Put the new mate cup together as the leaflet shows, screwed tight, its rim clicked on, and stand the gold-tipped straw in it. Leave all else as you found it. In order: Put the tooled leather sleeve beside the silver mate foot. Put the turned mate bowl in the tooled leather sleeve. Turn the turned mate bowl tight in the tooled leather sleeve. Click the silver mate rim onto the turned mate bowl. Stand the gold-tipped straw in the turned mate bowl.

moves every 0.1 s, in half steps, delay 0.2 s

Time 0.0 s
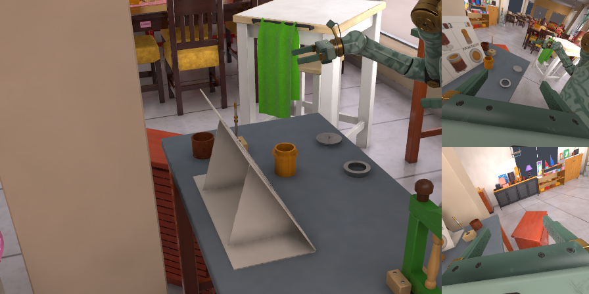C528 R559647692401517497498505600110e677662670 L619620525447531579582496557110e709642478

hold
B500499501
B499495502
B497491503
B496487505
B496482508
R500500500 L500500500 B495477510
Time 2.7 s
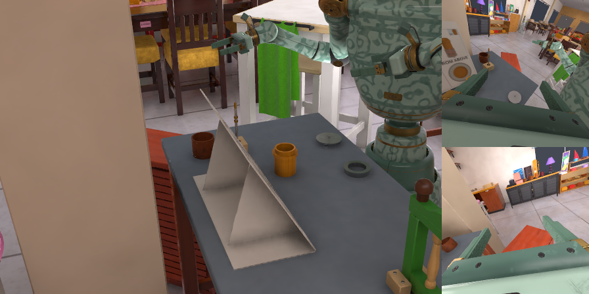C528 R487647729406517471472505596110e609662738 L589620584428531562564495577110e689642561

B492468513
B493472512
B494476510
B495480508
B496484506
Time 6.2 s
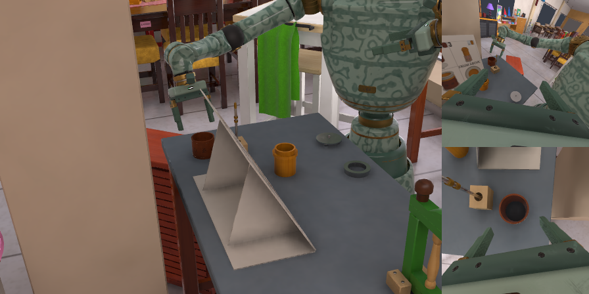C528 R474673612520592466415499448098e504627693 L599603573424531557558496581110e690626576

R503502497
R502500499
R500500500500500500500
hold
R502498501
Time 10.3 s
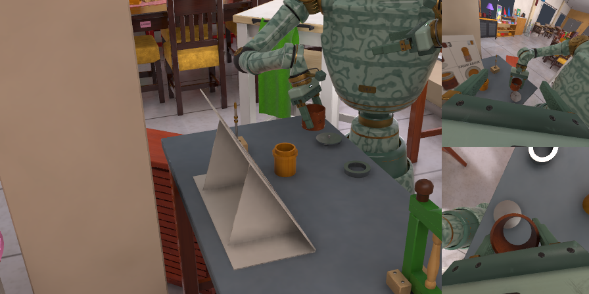C528 R568676614531592476440500420069e516646689 L599603573424531557558496581110e690626576

R514508502
R506504502
hold
hold
hold
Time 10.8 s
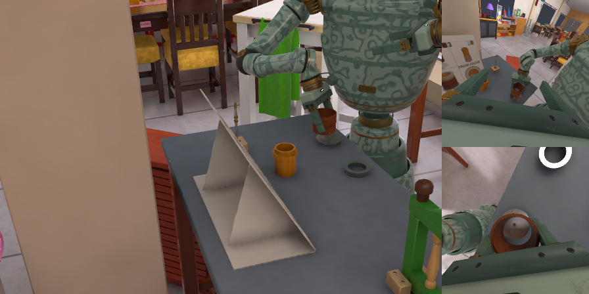C528 R574679613532592476440500420069e518647685 L599603573424531557558496581110e690626576

hold
hold
R499498502
hold
R499498502
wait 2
R513514497500498500500
R524530494e511508488
R520530495e506504491
R509522498e501500498
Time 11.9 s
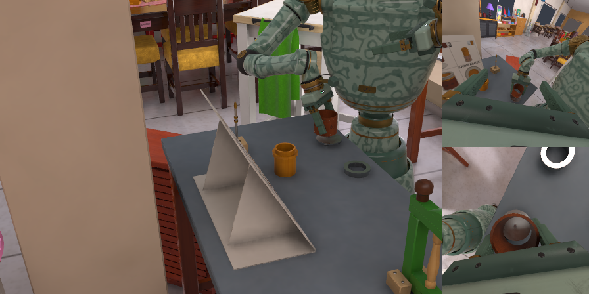C528 R576681613532592477441500420069e519647685 L599603573424531557558496581110e690626576

R502514501
R499508502500500500529
hold
R499504502
hold
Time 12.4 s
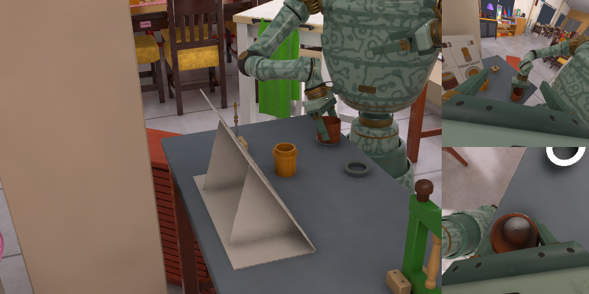C528 R578686612532592476441500419085e520648684 L599602573424531557558496581110e690626576

hold
R502498501
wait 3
Re491488496
Re476464488
Re467446483
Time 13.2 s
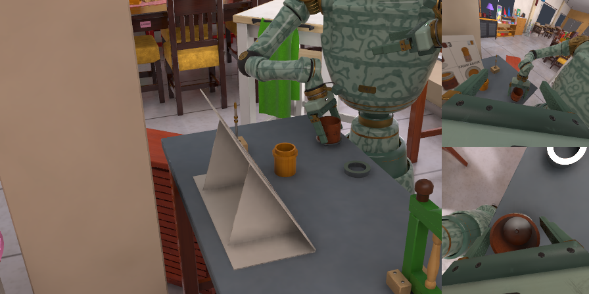C528 R578686612532592477441500419098e520648684 L599603573424531557558496581110e690626576

Re468440479
R498500501500500500500e471438478
Re475438477
Re479436476
Re486436476
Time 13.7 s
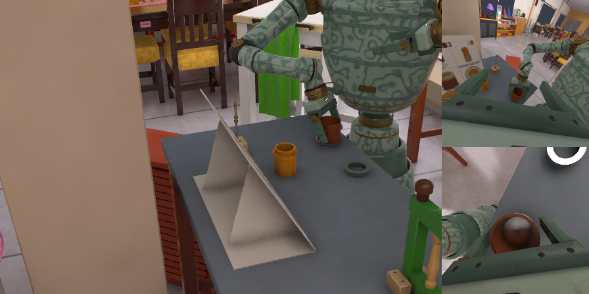C528 R578687612532592476441500419098e512634679 L599603573424531557558496581110e690626576

Re490452481
R499498502
R499498502500500500500
hold
hold
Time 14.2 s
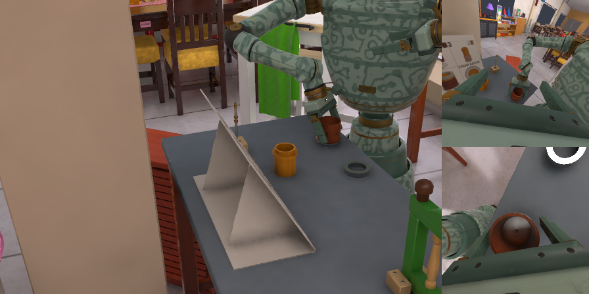C528 R578687612532592476441500419098e509621674 L599603573424531557558496581110e690626576

R495478503
R490458508
R487452509
R490454508
R487454503501496502500
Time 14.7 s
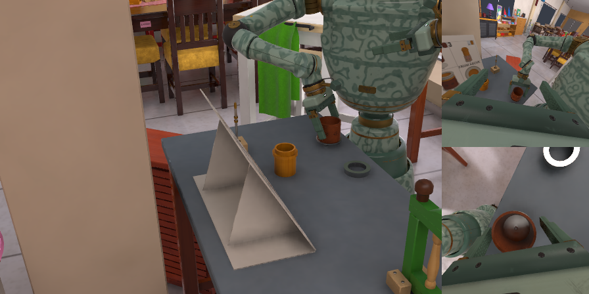C528 R577682613532592476441500419098e507619675 L599603573424531557558496581110e690626576

R484456498501492504500
R476454488500484506500
R467454475502474509500
R451460450502460515500
R438464428503446521500
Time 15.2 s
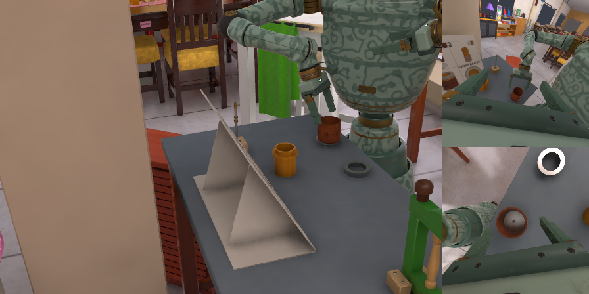C528 R572669612531593478446498416098e505610676 L599603573424531557558496581110e690626576

R429472415502438523500
R428482413500436525481
R424486410498434524500
R424490410500436525500
R429490417500442525500
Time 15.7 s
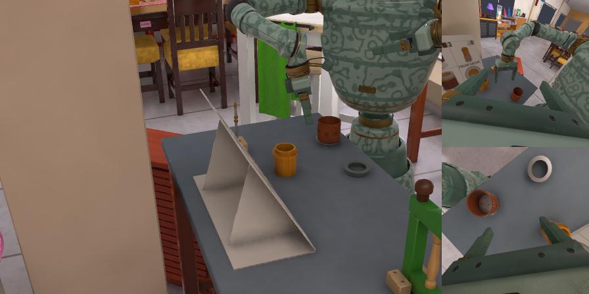C528 R555661593519598494495495400096e513597662 L599603573424531557558496581110e690626576

R440492431499450520500
R454494453498466516500
R472498472497480512500
R485502486498488506500
R491504494499494504500
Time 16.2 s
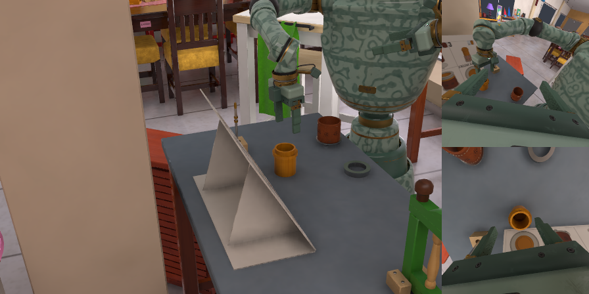C528 R538659574503600500543499410079e531593645 L599603573424531557558496581110e690626576

hold
hold
hold
R500526494
R499552489
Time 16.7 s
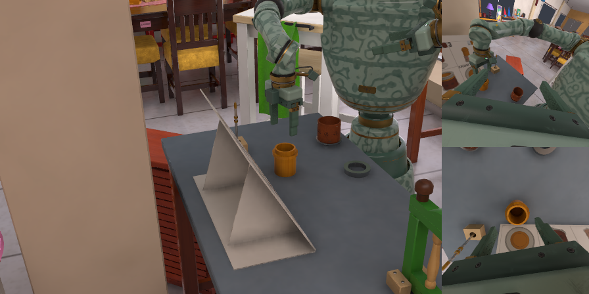C528 R536659572500600500548500412079e533594644 L599603573424531557558496581110e690626576

R500560492
R501556496
R501540502
R501526502
R500514500
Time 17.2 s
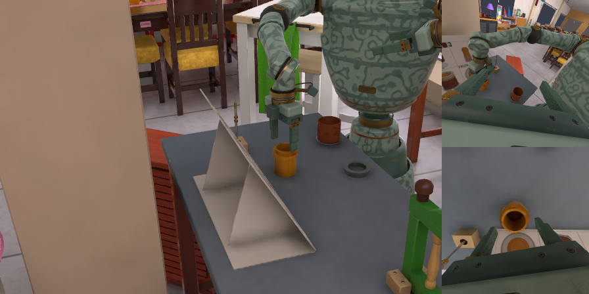C528 R535671570500600500548500412079e537602641 L599603573424531557558496581110e690626576

R500508500
hold
hold
hold
R500498500500500500465
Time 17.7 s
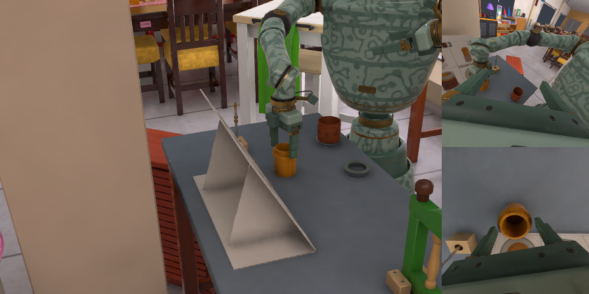C528 R536675570500600500548500412079e538605641 L599603573424531557558496581110e690626576

hold
hold
hold
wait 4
R506472508500496500500
R514446518500490500500
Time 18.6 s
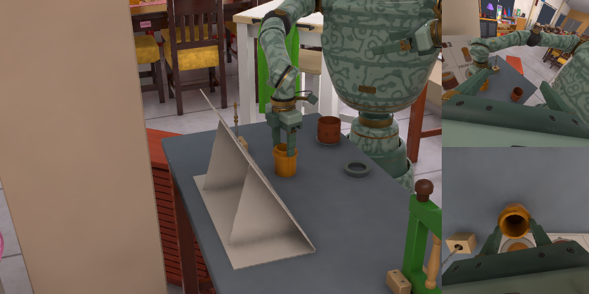C528 R535675570500600500548500412057e538605641 L599603573424531557558496581110e690626576

R533432540500476500500 L501498502
R556432564502462499500
R569438578502452499500
R573446583502446499500
R577454586502440499500
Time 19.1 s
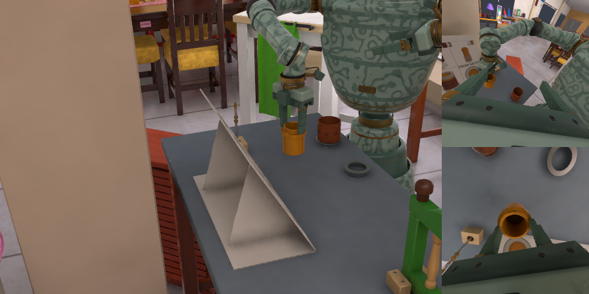C528 R544661580499600499566500425057e528593647 L599603573424531557558496581110e690626576

R579460587502438499500
R579470587502436499500
R577480584502436499500
R566492573502444499500
R551504559501456498500
